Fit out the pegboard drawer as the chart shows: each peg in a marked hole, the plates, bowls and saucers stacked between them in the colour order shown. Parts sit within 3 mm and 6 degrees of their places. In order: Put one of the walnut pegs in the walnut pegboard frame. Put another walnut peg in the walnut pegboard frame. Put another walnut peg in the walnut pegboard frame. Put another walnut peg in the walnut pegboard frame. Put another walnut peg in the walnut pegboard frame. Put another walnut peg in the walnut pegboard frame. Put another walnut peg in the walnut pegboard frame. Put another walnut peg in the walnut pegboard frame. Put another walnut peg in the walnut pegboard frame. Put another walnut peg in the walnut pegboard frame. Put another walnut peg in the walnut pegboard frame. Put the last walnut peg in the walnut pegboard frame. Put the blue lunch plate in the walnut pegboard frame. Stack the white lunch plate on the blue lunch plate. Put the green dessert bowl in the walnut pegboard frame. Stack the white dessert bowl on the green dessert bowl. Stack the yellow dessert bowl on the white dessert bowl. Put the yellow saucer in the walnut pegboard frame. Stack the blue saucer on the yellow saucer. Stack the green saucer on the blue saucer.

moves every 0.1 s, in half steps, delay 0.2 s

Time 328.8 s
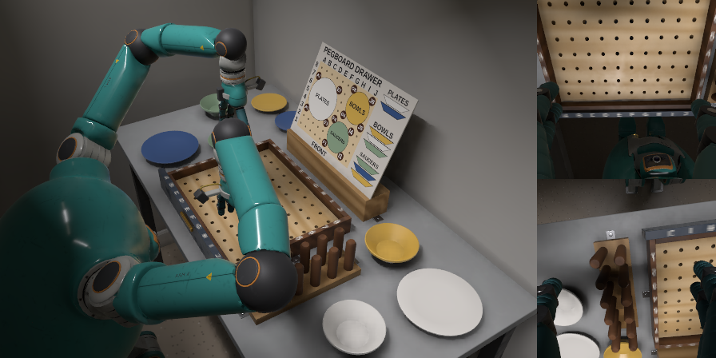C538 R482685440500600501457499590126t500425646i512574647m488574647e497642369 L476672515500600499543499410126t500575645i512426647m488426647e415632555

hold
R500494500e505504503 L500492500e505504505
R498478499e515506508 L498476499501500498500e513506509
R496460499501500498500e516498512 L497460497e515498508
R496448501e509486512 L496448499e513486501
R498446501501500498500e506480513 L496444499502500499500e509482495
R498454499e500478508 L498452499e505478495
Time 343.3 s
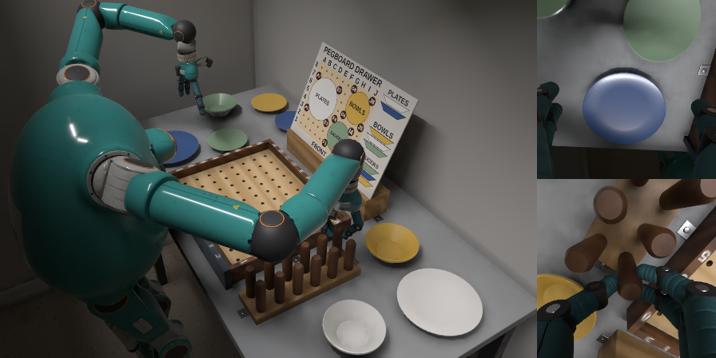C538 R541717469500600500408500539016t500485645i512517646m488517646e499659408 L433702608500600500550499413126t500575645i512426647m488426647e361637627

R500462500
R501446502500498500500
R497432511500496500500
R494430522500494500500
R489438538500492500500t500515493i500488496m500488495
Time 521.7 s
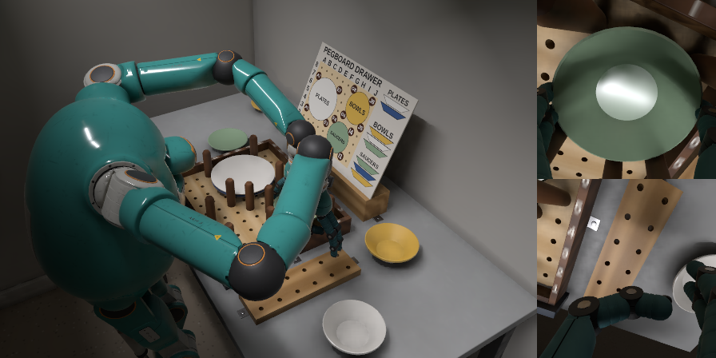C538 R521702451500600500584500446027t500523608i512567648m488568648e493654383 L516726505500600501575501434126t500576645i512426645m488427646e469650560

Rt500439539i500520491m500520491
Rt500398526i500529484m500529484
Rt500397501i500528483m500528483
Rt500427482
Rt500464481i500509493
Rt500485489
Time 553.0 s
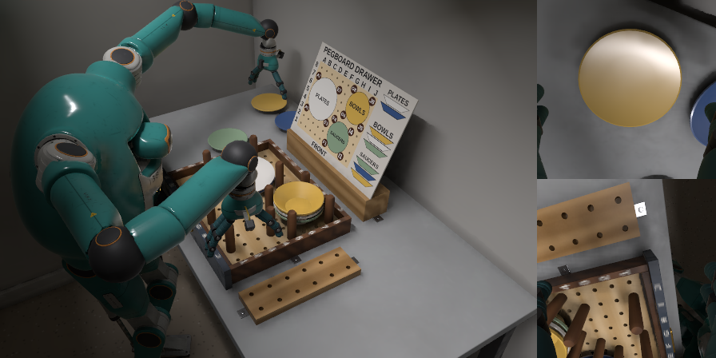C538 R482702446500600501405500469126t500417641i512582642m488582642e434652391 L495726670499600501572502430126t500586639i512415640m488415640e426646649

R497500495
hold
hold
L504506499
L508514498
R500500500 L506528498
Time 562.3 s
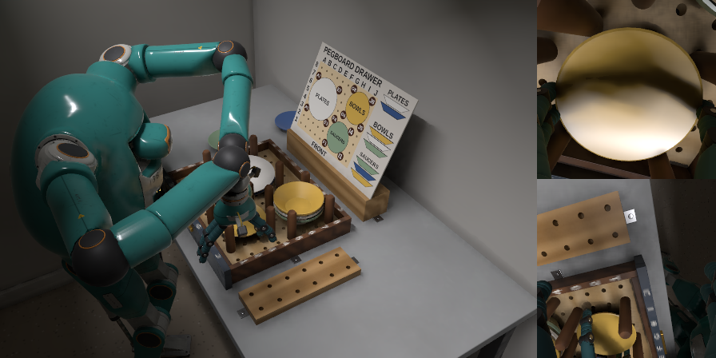C538 R479702443500600501405500469126t500417641i512582642m488582642e430651388 L476729495502600502572501430126t500577644i512427646m488428645e471644563

L500512500
L500508500
hold
hold
hold
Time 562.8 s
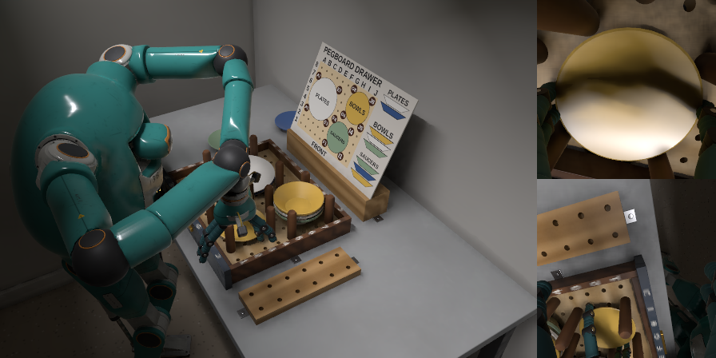C538 R480702443500600501405500469126t500417641i512582642m488582642e430651388 L476733495502600502572501430126t500577644i512427646m488428645e471647563

L500500500t500496502i500501501m500504501
Lt500499500i500500501m500500501
Lt500502499i500499500m500499500
Lt500503498i500498499m500498500
Lt500504498i500496498m500497500
Lt500507496i500492496m500489496
Lt500503498i500494497m500492497
hold
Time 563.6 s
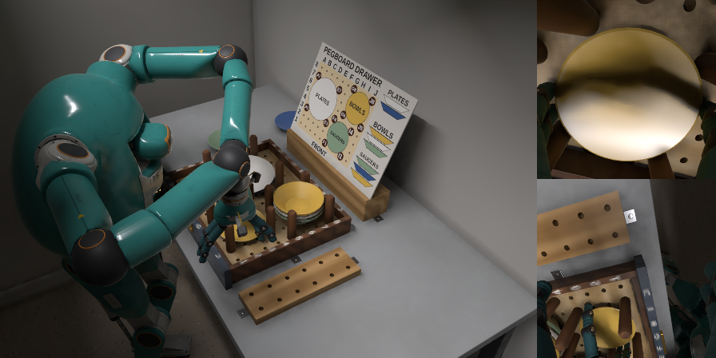C538 R479702443500600501405500469126t500417641i512582642m488582642e430651388 L476733495502600502572501430126t500581642i512424645m488424645e471647563

Lm500499500
hold
Lt500499500m500501500
Lm500501500
L500496500
L500486500
L500468500
L500450500
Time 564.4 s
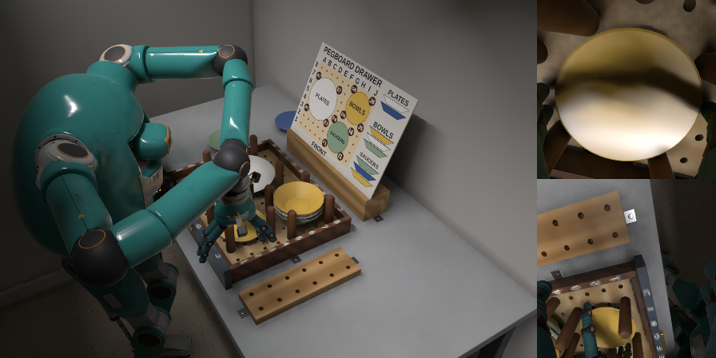C538 R479702443500600501405500469126t500417641i512582642m488582642e430651388 L476732495502600502572500430126t500582641i512419643m488419642e471647563

L500436500
L500430500
L499434502e492456508
L499444511
L499456527
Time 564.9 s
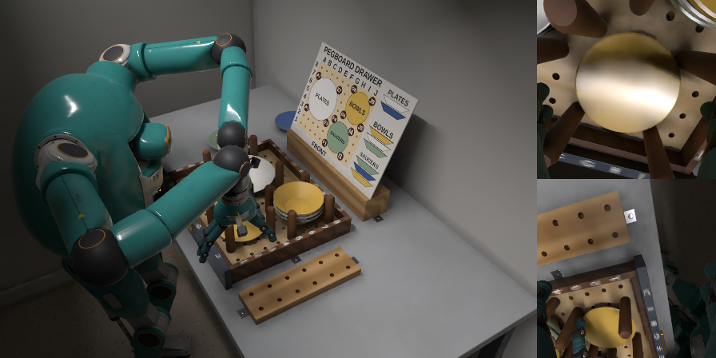C538 R479702443500600501405500469126t500417641i512582642m488582642e430651388 L476719495502600502572500430126t500582641i512419643m488419642e470639565

L499466552
L500476577
L499484596
L497492606
L497496611
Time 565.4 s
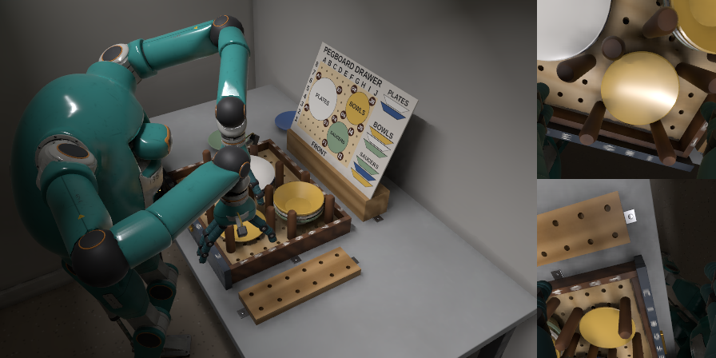C538 R479702443500600501405500469126t500417641i512582642m488582642e430651388 L476707505502600502572500430126t500582641i512419643m488419642e469631576

L497500611501500502500
L497502611
L497504611e457496601
L497506611e449498596
L497506611501500502500e444504592
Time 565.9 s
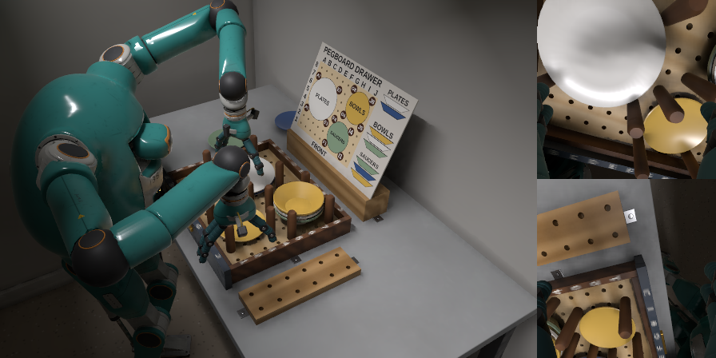C538 R479702443500600501405500469126t500417641i512582642m488582642e430651388 L475706534502600501572500430126t500582641i512419643m488419642e462630605

L498508610e438508591
L500508610e433508582
L502508609
L507508610
L509508609501500502500
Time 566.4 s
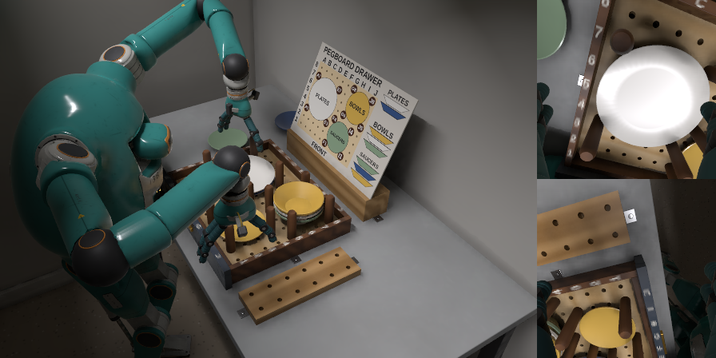C538 R480702443500600501405500469126t500417641i512582642m488582642e430651388 L475708564501600501572500430126t500582641i512419643m488419642e446630630

L513510610
L518510607
L527512607
L534512605e465504518
L543512598501500502500e484504509
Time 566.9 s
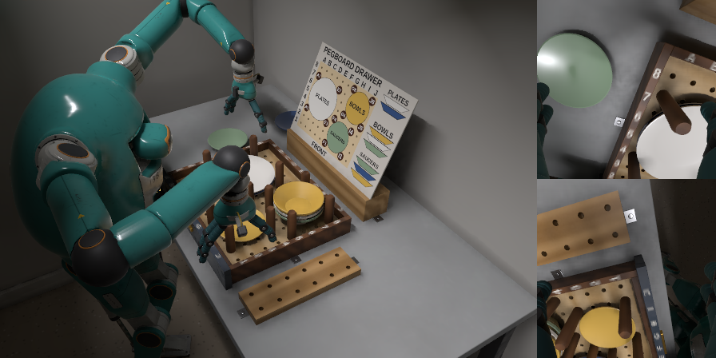C538 R479702443500600501405500469126t500417641i512582642m488582642e430651388 L478711594500600501571500430126t500582641i512419643m488419642e427634646

L555512591e504510501
L567516581e527510491
L579516570
L586516558
L586518549502500499500
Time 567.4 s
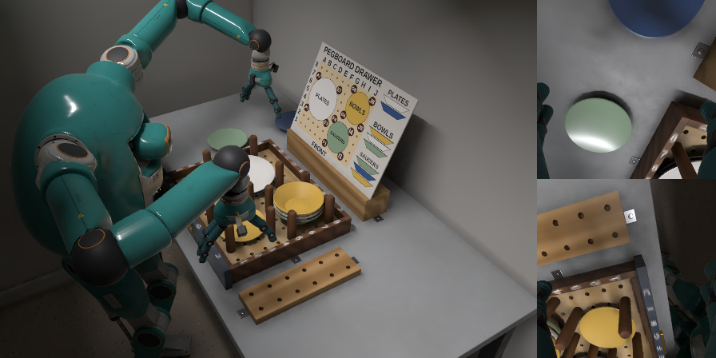C538 R479702443500600501405500469126t500417641i512582642m488582642e430651388 L491714620499600500572501430126t500582641i512419643m488419642e425636647

L576520544
L566524536
L548528526
L531530516500500500500
L517528508
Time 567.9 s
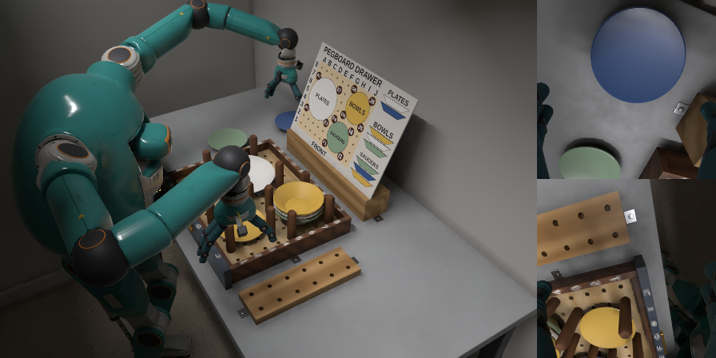C538 R480702443500600501405500469126t500417641i512582642m488582642e430651388 L512719633499600501572501430126t500582641i512419643m488419642e440643640

L507522502
L502512499
hold
hold
hold
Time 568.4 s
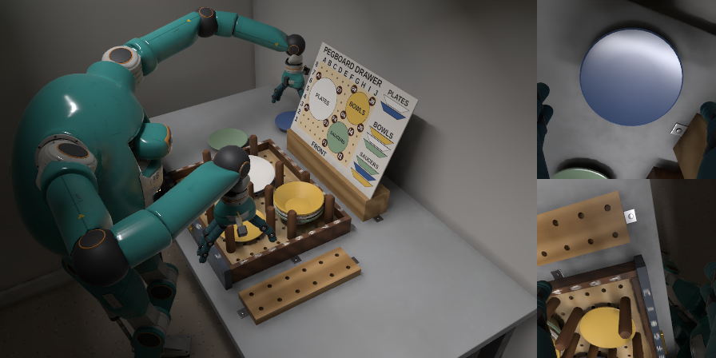C538 R479702443500600501405500469126t500417641i512582642m488582642e430651388 L517726636499600501572501430126t500582641i512419643m488419642e445648637

L504506499t500504498i500496497m500496498
L508514498
L508528498m500497498
L504538499
L502542499
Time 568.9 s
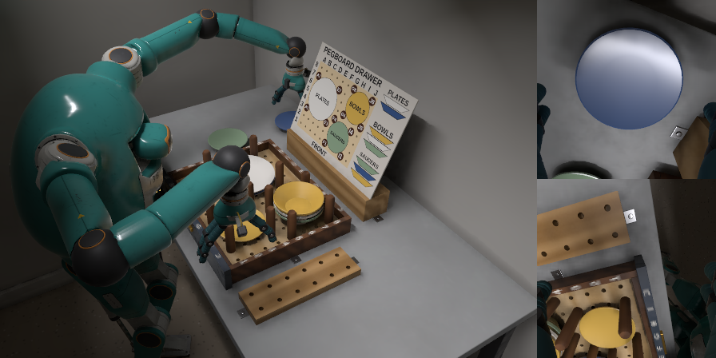C538 R479702443500600501405500469126t500417641i512582642m488582642e430651388 L517728635499600501571501430126t500585639i512416641m488416641e446649636

L500540500
L500532500
L500524500
L500516500
L500510500
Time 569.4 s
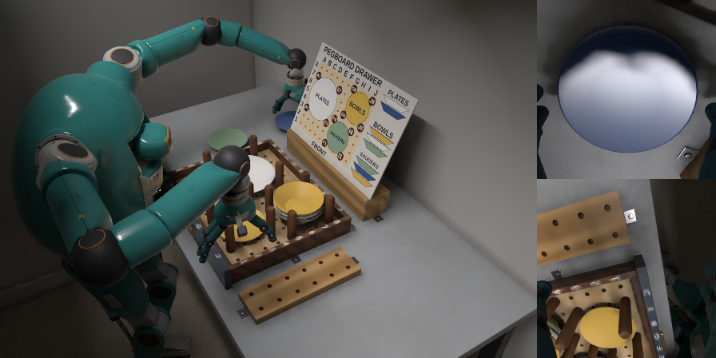C538 R479702443500600501405500469126t500417641i512582642m488582642e430651388 L518738635499600501572501430126t500586639i512415640m488415640e448654635

hold
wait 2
Lt500491506i500509505m500508505
Lt500487507i500512507m500512507
Lt500487506i500512506m500512506
Lt500489502i500511503m500512503
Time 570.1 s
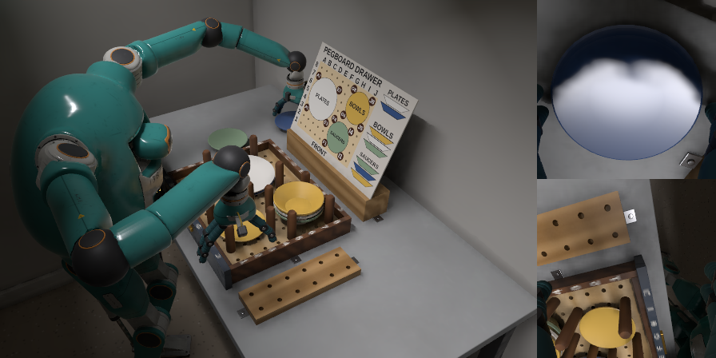C538 R479702443500600501405500469126t500417641i512582642m488582642e430651388 L518740635499600501572501430126t500585640i512416641m488416641e448655635

Lt500501499m500502500
Li500500501
L500500500t500498502i500500501m500501502
Li500499501
Lt500490504i500509502m500509502
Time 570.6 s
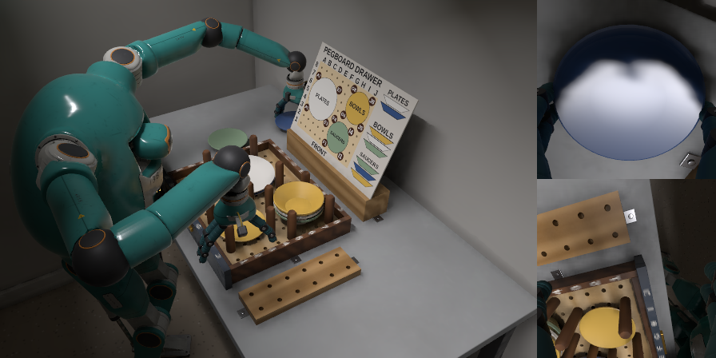C538 R480702443500600501405500469126t500417641i512582642m488582642e430651388 L518740635499600501572501430126t500578643i512427645m488426645e448655635

L500500500t500491504m500509502
hold
Li500506502m500506502
L499498498
L499494498
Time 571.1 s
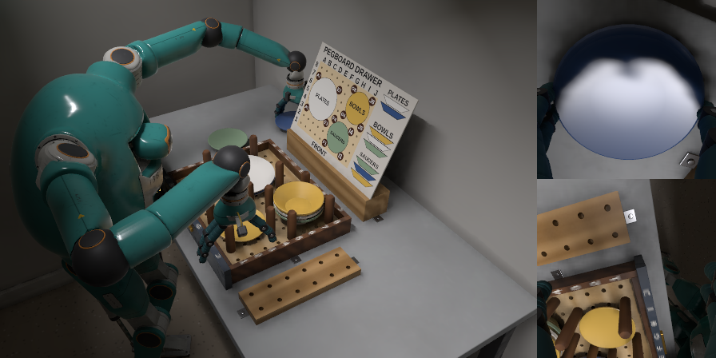C538 R479702443500600501405500469126t500417641i512582642m488582642e430651388 L518739635499600501572501430126t500577644i512428646m488428646e448655635

L500488500
L502478499
L502468499
L499460498
L498452499
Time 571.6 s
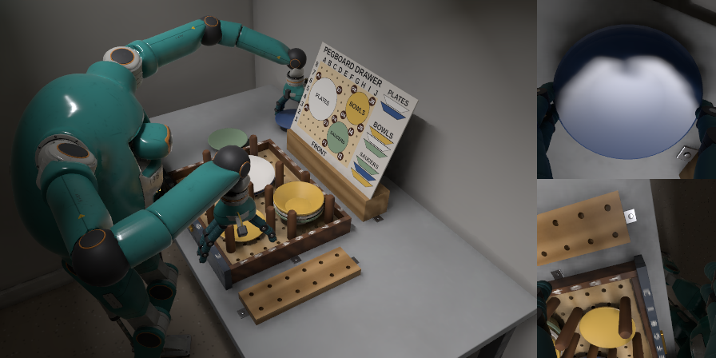C538 R479702443500600501405500469126t500417641i512582642m488582642e430651388 L518736635499600501572501430126t500576645i512427646m488427646e448654635

L498444501
L498434499
L497426497e488460501
L495426495
L490432494
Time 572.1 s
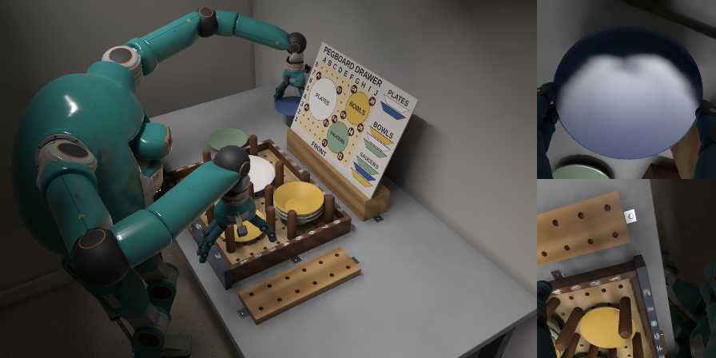C538 R480702443500600501405500469126t500417641i512582642m488582642e430651388 L517721635499600501572501430126t500576645i512427646m488427646e445647637

L483446492
L480458489
L476472486
L466488480
L458496474
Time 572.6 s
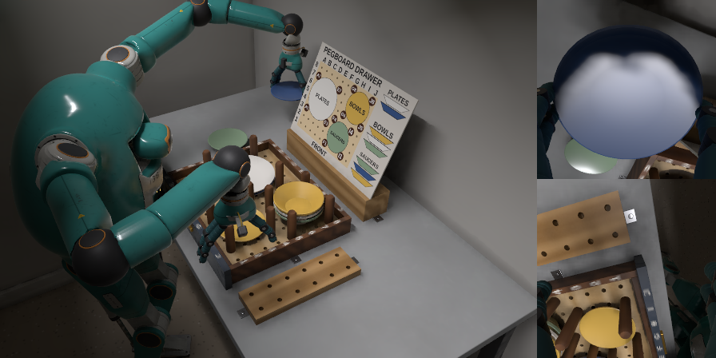C538 R480702443500600501405500469126t500417641i512582642m488582642e430651388 L513706632499600501571501430126t500576645i512427646m488427646e441639638

L450498470
L446498469
L446500467
L451500463
L462498458
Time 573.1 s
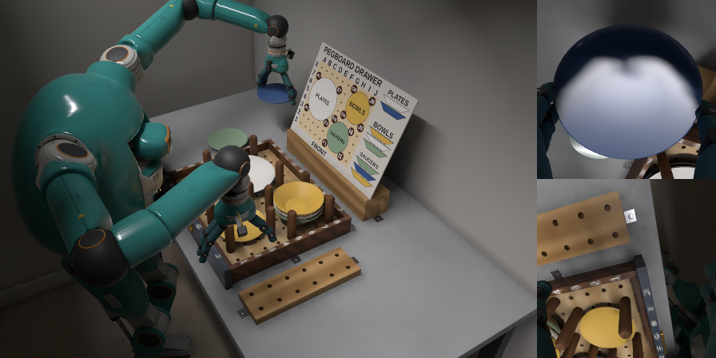C538 R479702443500600501405500469126t500417641i512582642m488582642e430650388 L501706625499600501572501430126t500576645i512427646m488427646e431636644

L474498449
L481498439500502500500
L486500425t500491503i500508502m500505501e517488487
L490500416
L494498406
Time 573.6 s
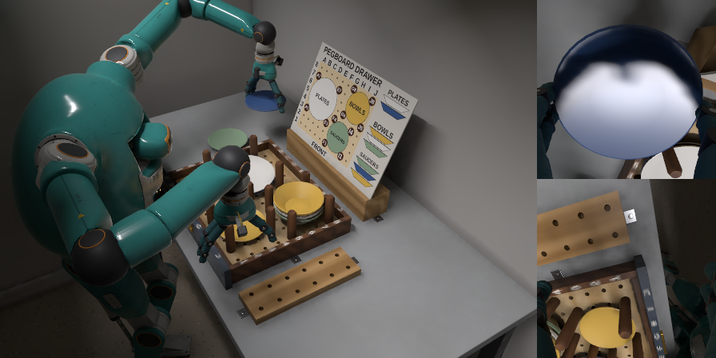C538 R479702443500600501405500469126t500417641i512582642m488582642e430650388 L492706611499600501571501430126t500576645i512427646m488427646e427634646

L494498402
L495498398
L496498393e554490454
L496500391e556488448
L496498393e557490441
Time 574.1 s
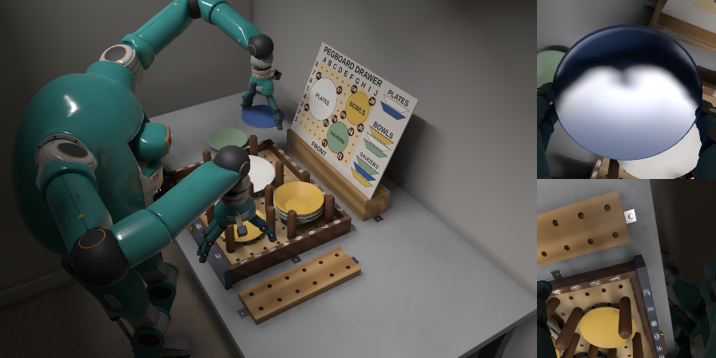C538 R479702443500600501405500469126t500417641i512582642m488582642e430650388 L491705585499600501571502430126t500576645i512427645m488427645e438633638

L497500395e554494438
L498498393
L496498393
L496500393
L497498395
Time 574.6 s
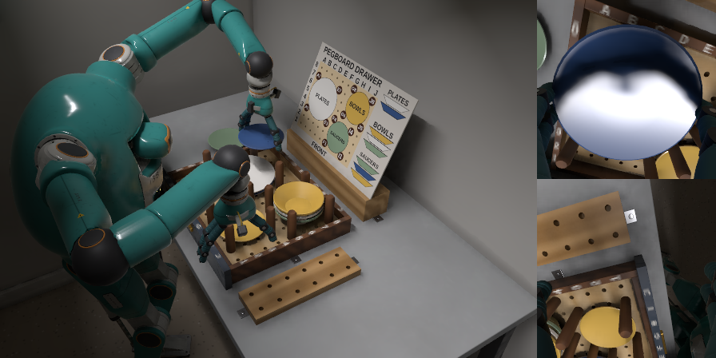C538 R479702443500600501405500469126t500417641i512582642m488582642e430650388 L490705556499600502571502430126t500576645i512427645m488427645e453630621

L496498393498502499500e537496415
L496498393e532494411
L497498395
L496498400
L496498408
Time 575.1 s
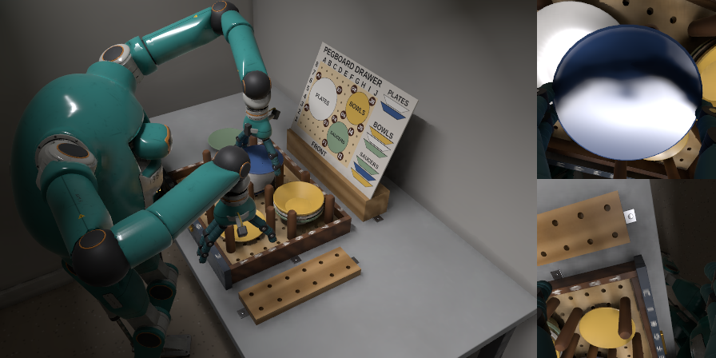C538 R479702443500600501405500469126t500417641i512582642m488582642e430651388 L489705528499600501570502429126t500576645i512427645m488427645e465630599

L497500420
L498500430
L497498443
L498498455
L500498469
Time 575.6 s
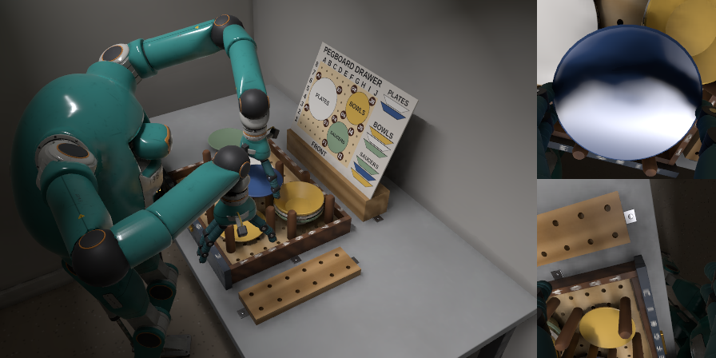C538 R479702443500600501405500469126t500417641i512582642m488582642e430651388 L488705505499600501570502429126t500576645i512427645m488427645e469632577

L499500482
L499500490
hold
hold
hold
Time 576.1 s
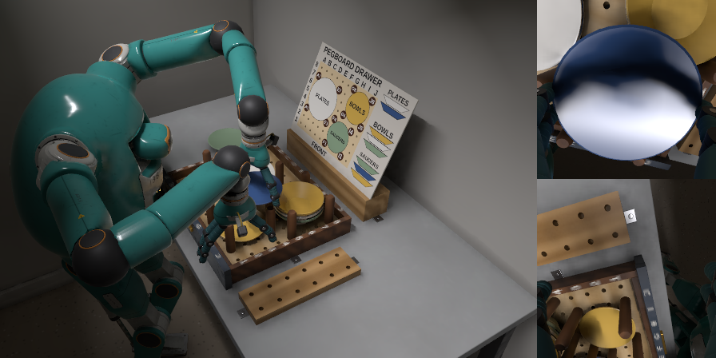C538 R480702443500600501405500469126t500417641i512582642m488582642e430651388 L487705499499600501570501429126t500576645i512427645m488427645e469633570

L500498500 B497498501
B488491503
B478485505
B474483506
B480487504
L501500502
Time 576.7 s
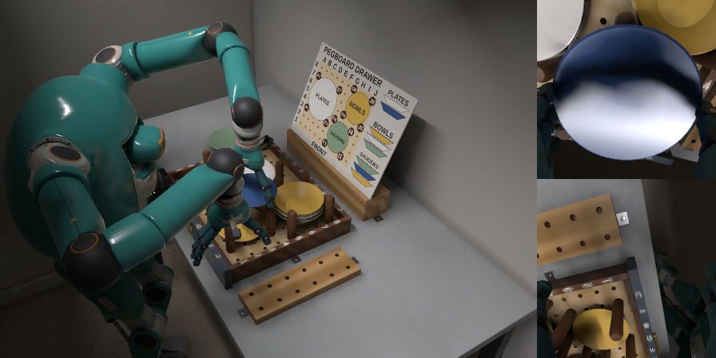C538 R475702440499600501405500468126t500417641i512582642m488582642e426651385 L482705496499600500571501430126t500576645i512427645m488427645e464633567

hold
hold
hold
hold
hold
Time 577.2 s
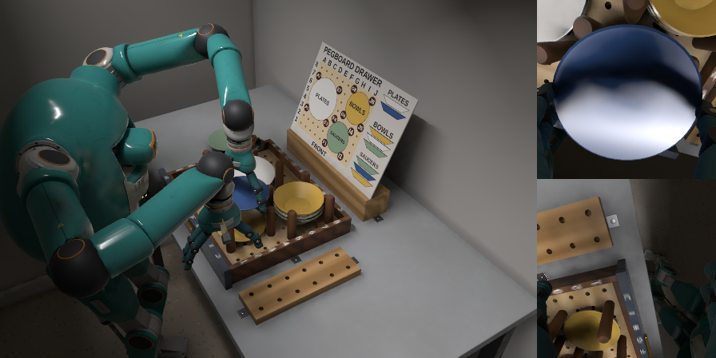C538 R472703438499600501405500468126t500417641i512582642m488582642e422651383 L479706494499600500572501430126t500576645i512427645m488427645e458633564

hold
Lt500492503i500509503m500506502
hold
hold
L498502499501500496500
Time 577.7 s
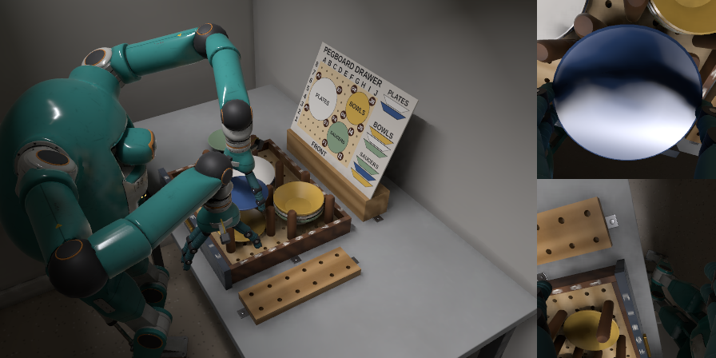C538 R471702438500600501405500468126t500417641i512582642m488582642e422651383 L478705494499600501571501430126t500576645i512427646m488427645e458633564

L496510499500500492500
L492518500500500494500
L490526501
L492540500
L496550499
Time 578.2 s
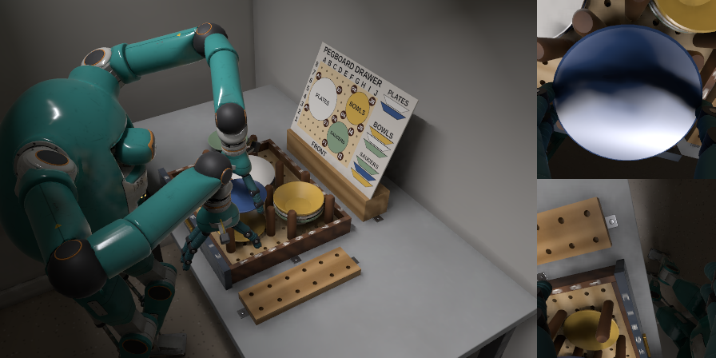C538 R471702438500600501405500468126t500417641i512582642m488582642e422651383 L477708494503600501571499430126t500576645i512427646m488427645e458633564

L498554499
L500552500
L500546500
L500540500
L500532500
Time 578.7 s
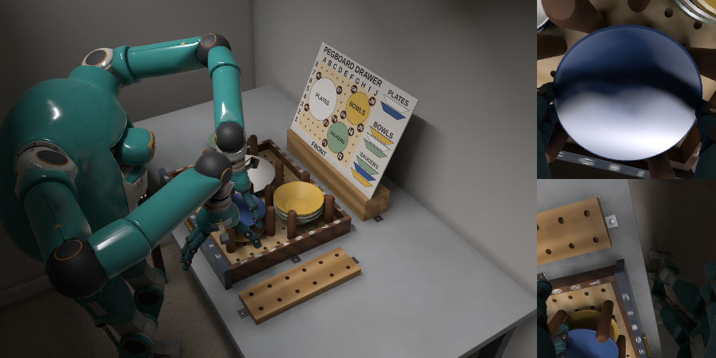C538 R471702438500600501405500468126t500417641i512582642m488582642e422651383 L476722494503600501572499430126t500576645i512427646m488427645e460639563

L501530502
L500524500
L500518500
L500510500
L500506500
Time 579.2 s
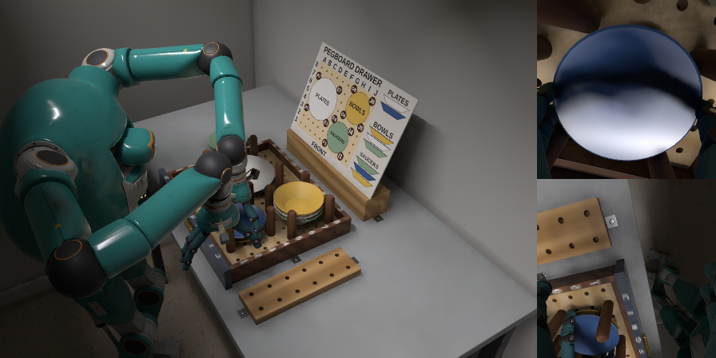C538 R471702438500600501405500468126t500417641i512582642m488582642e422651383 L476730494503600501572499430126t500576645i512427646m488427645e461645562

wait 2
L500502500t500494502i500507502m500504501
Lt500498501i500502501m500501501
Lt500501500i500499500m500499500
R500500500 Lt500502499i500498500m500498500
Lt500503498i500497500m500497500
Lt500504498i500496499m500496499
L500500500t500506496i500493496m500493496
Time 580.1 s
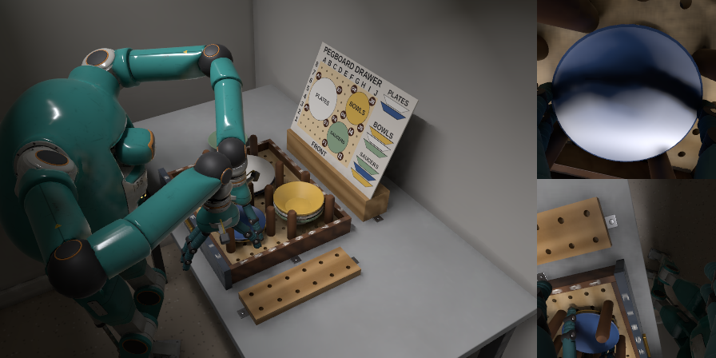C538 R471702438500600501405500468126t500417641i512582642m488582642e422651383 L476731494503600501572499430126t500578644i512425645m488425645e461646562

Lt500503498i500495497m500495497
hold
hold
Lm500500501
hold
